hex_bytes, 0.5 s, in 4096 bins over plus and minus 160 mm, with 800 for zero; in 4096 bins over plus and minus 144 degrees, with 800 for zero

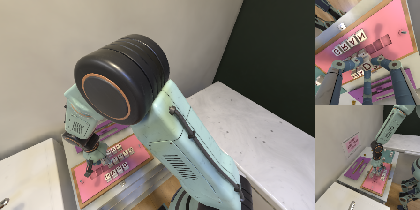R -257 630 232, 0 100 1, -90 -1 44, 23, tips 0 -20 146, 15 9 145, -18 10 146. Base. Camera 1544, 0 73 68, 100 0 0

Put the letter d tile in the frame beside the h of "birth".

8D282D9627FF7FA7F2F1280080080080980580A7EC803811800800800
